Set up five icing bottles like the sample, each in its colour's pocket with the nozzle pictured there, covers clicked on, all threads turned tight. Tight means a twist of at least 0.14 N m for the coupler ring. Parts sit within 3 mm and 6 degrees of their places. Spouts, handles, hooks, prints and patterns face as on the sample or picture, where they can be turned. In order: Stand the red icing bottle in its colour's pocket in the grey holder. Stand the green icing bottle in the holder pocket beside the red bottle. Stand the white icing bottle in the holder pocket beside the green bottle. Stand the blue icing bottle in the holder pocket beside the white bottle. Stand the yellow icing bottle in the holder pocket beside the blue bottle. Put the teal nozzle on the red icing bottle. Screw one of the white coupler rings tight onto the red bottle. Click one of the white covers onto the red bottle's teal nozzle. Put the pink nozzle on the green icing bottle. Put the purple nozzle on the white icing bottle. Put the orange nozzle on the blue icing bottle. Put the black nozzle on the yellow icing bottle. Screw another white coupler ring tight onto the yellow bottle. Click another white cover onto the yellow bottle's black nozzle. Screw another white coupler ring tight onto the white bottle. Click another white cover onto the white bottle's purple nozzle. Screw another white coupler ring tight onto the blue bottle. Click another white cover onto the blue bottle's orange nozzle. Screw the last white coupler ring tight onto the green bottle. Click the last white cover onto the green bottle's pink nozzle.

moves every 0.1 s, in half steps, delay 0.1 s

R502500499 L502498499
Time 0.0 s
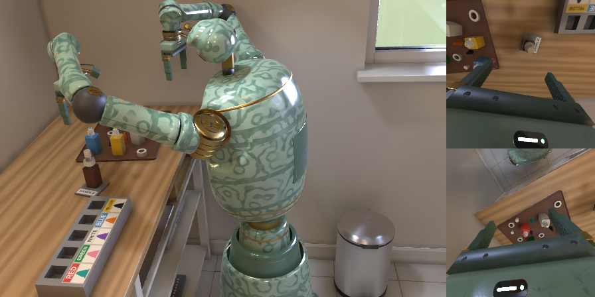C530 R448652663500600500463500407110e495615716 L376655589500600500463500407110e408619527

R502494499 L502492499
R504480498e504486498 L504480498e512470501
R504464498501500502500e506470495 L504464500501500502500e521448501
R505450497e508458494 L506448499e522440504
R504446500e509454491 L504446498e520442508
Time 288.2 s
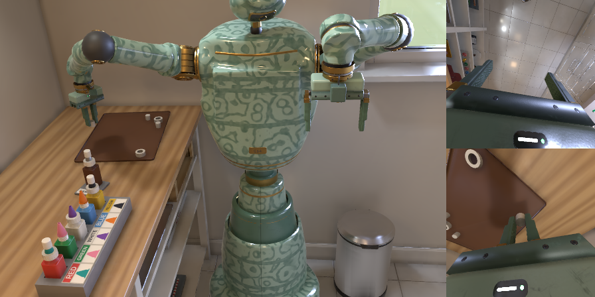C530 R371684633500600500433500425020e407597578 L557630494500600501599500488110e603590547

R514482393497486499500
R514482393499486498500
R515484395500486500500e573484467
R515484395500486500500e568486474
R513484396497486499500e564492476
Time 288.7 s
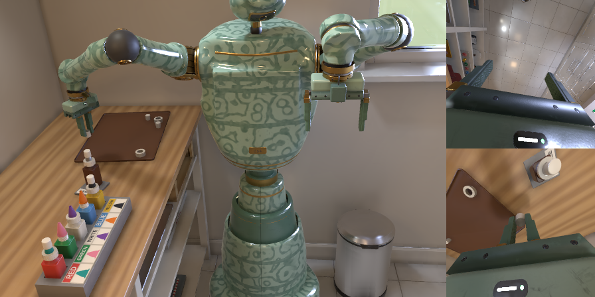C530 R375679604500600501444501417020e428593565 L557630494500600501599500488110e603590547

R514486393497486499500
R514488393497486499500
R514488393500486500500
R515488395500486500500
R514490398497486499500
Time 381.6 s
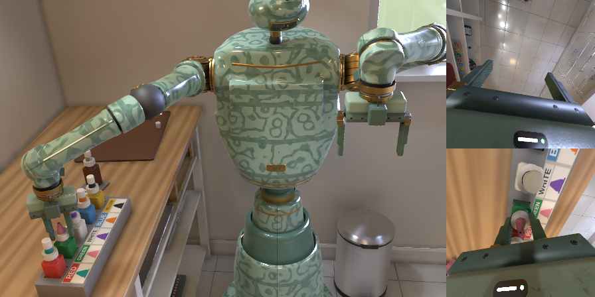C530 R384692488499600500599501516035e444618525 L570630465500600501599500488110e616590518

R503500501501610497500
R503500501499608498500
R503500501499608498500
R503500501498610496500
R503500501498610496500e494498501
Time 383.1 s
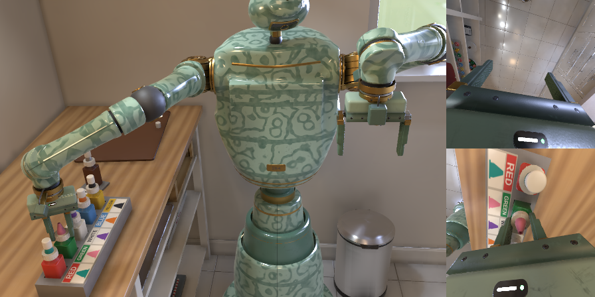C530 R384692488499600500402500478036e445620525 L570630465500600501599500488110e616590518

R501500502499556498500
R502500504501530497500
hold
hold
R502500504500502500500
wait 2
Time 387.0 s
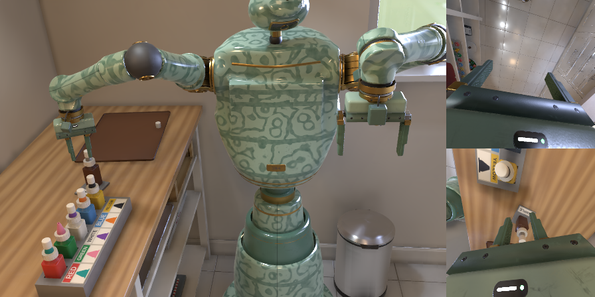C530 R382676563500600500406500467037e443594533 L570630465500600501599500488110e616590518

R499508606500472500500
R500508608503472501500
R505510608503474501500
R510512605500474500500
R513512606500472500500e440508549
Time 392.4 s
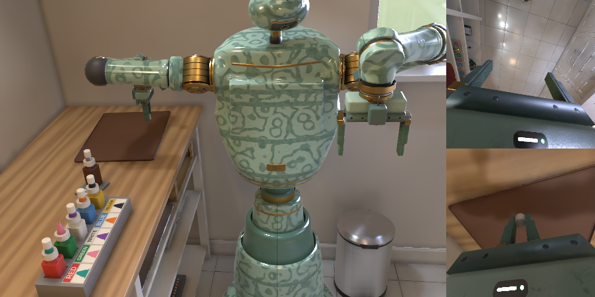C530 R412698669499600501492501400020e394621602 L570630465500600501599500488110e616590518

R450466409
R452468408
R452468408
R452468408
R455470406
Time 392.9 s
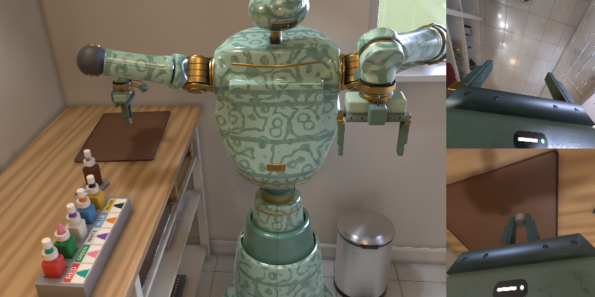C530 R399690647499600500491500400020e398608582 L570630465500600501599500488110e616590518

R457470405499502498500
R463472402
R467474402
R471476400
R474478398
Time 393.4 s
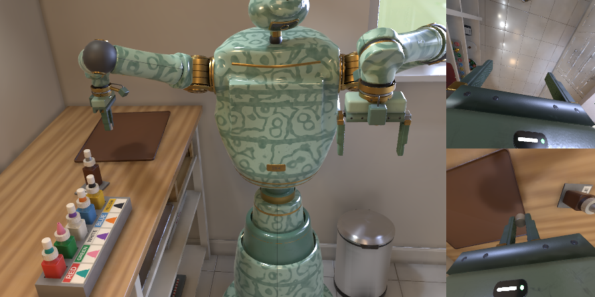C530 R388682617500600501490501401020e414597556 L570630465500600501599500488110e616590518

R478480397498502501500
R481480395
R486482395
R489486393
R494488393
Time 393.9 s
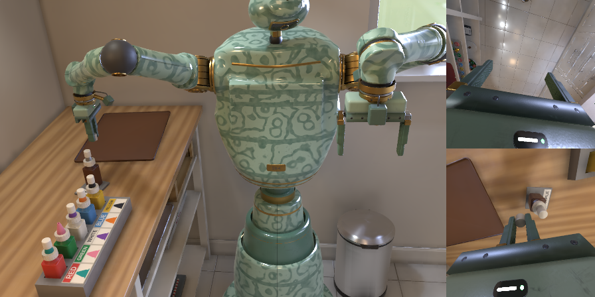C530 R383677588500600501489501401020e431594541 L570630465500600501599500488110e616590518

R498488393
R503490393497502499500
R505492393e550494479
R505494393e546498480
R504492392e543502482
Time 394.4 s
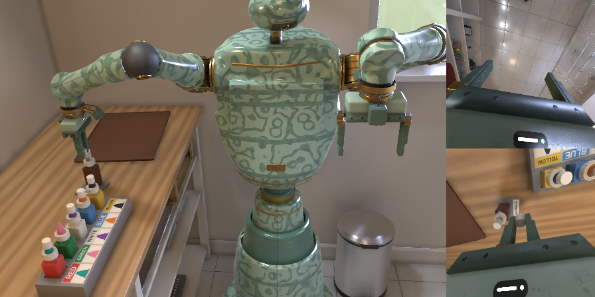C530 R383675559500600500488500401020e445594532 L570630465500600501599500488110e616590518

R504492392e535506484
R504492392e528506488
R504492392498502501500
R504492394
R504492394
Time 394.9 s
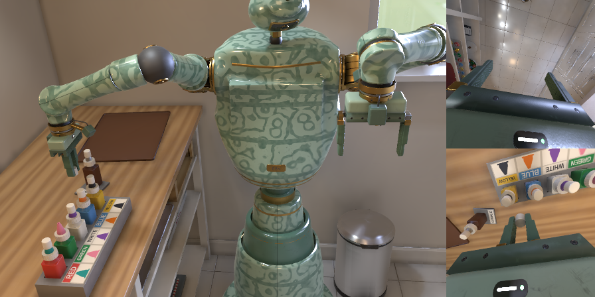C530 R383673529499600501487501401020e453597528 L570630465500600501599500488110e616590518

R504494394499502498500
R504494392
R504492394
R503492402
R502496413e471518504
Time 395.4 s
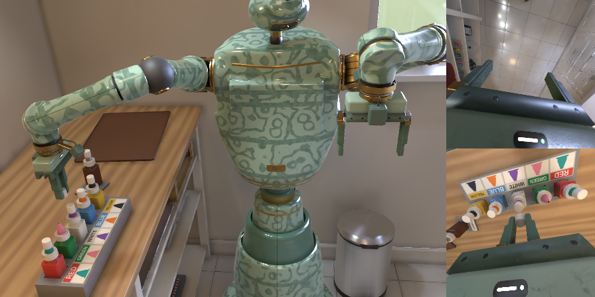C530 R384671500500600501486501401020e450603527 L570630465500600501599500488110e616590518

R501508432e470524502
R499518451
R500526473
R497526490
R497516499
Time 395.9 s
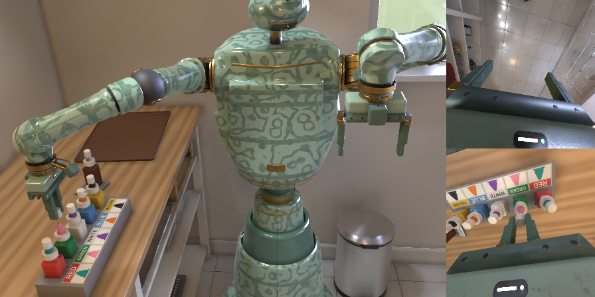C530 R384676488500600501486501401020e445609527 L570630465500600501599500488110e616590518

R501506502
R501502502
hold
hold
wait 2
R498506501
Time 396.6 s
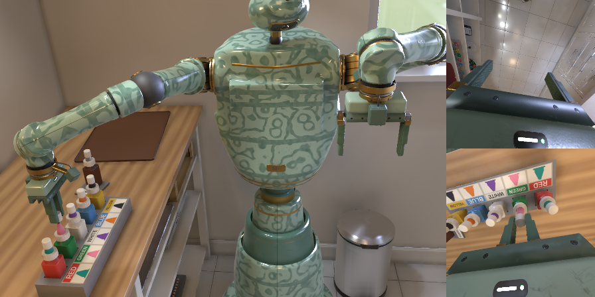C530 R384677488500600500486500401020e445610526 L570630465500600501599500488110e616590518

R495514503
R496520502
R499522503
R501520502
R501518502
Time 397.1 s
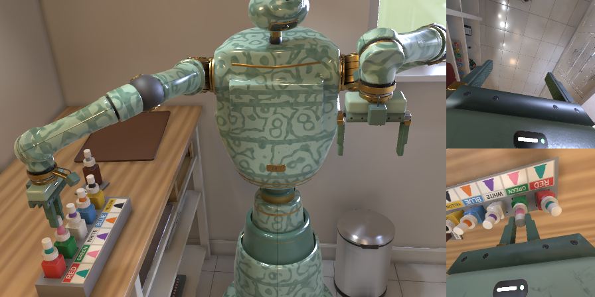C530 R383682488500600500486500401020e444613526 L570630465500600501599500488110e616590518

R500516500
R500516500
R501520502
R500526500
R500526500
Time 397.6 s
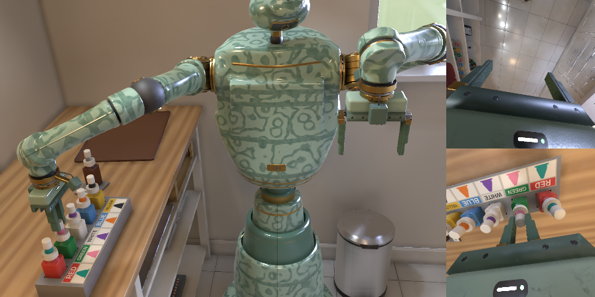C530 R384684488499600500486500401020e444615525 L570630465500600500599500488110e616590518

R500524500501502497500
R498514501
R498504501
R500494500
R501488502
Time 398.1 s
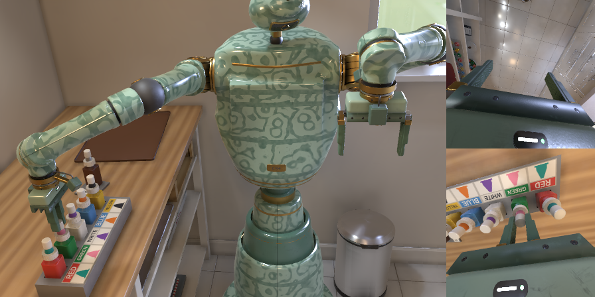C530 R383684488500600500486500401020e444615525 L570630465500600501599500488110e616590518

R501486502
hold
hold
hold
hold
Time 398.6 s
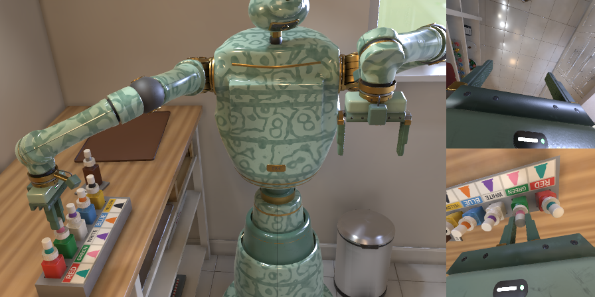C530 R383683488500600500486500401020e444614526 L570630465500600501599500488110e616590518

hold
hold
R501504502
R501510502
R500508500
R500502500500500500513
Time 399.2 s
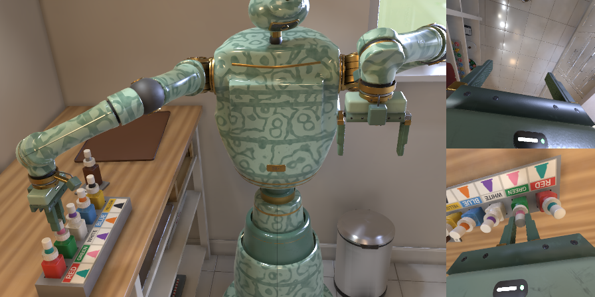C530 R383684488500600500486500401020e444615525 L570630465500600501599500488110e616590518

hold
hold
hold
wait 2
R501486502
R503468501
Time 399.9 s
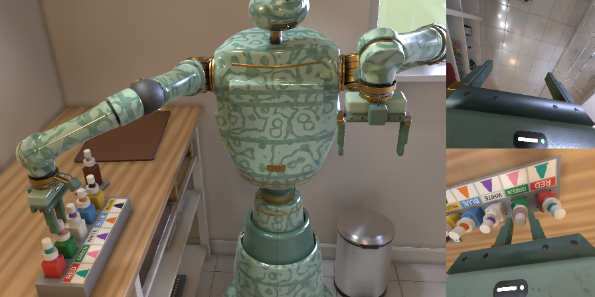C530 R383684488500600500486500401033e444615525 L570630465500600501599500488110e616590518

R513444500e513460504
R529426499500500500527e526444507
R550420496
R569426493
R576436490
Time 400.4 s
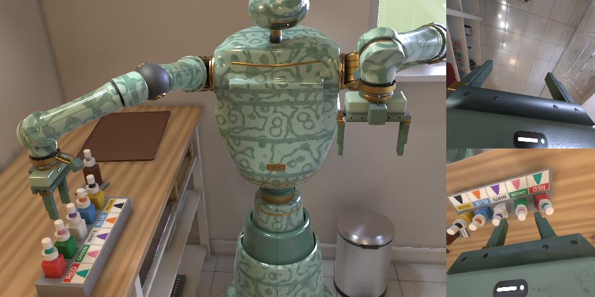C530 R390669487500600500486500401060e450604526 L570630465500600501599500488110e616590518

R571444490
R552458496
R531474499
R513490500
R504496500
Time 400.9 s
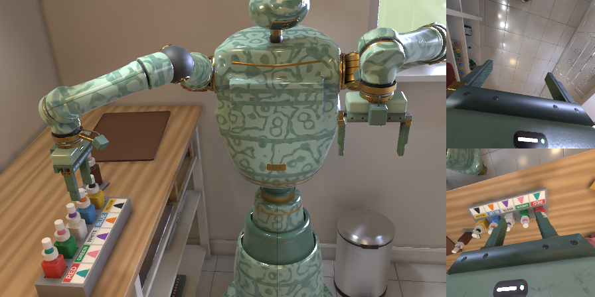C530 R405656485500600500485500401060e465595527 L570630465500600501599500488110e616590518

hold
hold
hold
hold
R500500500
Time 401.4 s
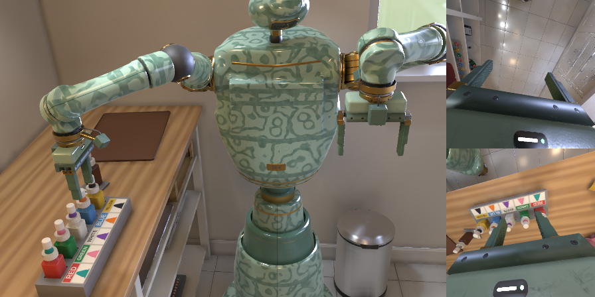C530 R406656485500600500486500401060e465595527 L570630465500600501599500488110e616590518

hold
hold
hold
hold
hold
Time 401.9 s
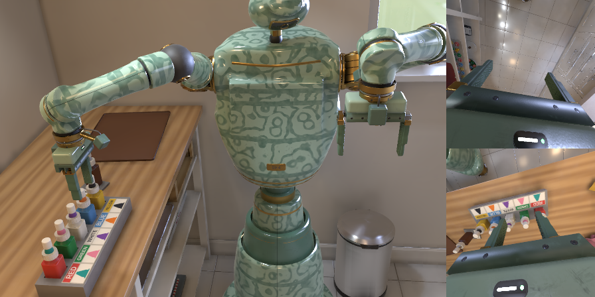C530 R406656485500600500485500401060e465595527 L570630465500600501599500488110e616590518

done
